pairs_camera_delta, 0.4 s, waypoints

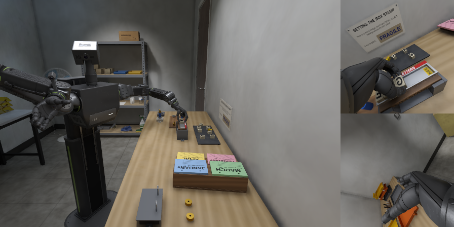R -351 -7 560, 77 17 -61, -59 57 -57, 81, tips 13 -10 103, 18 89 104, 3 90 105, -11 90 102, -24 88 86. L 87 53 1386, -1 100 0, -100 -1 -2, 27, tips 13 -19 104, 20 -58 105, 6 -59 105, -8 -36 47, -18 -35 43. Base. Camera 566, 0 -96 -29

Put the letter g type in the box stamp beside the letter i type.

R: position x=+0 y=+0 z=+0 | L: position x=+0 y=-7 z=-2 rotation rx=+0.0 ry=+0.0 rz=+0.0 grip=+5 thumb thumb_x=+0 thumb_y=+3 thumb_z=+0 index index_x=+0 index_y=-3 index_z=+0 middle middle_x=+0 middle_y=-3 middle_z=+0 ring ring_x=+0 ring_y=+0 ring_z=+0 little little_x=+0 little_y=+0 little_z=+0 | base forward=+0 left=+0 turn_left=+0.0
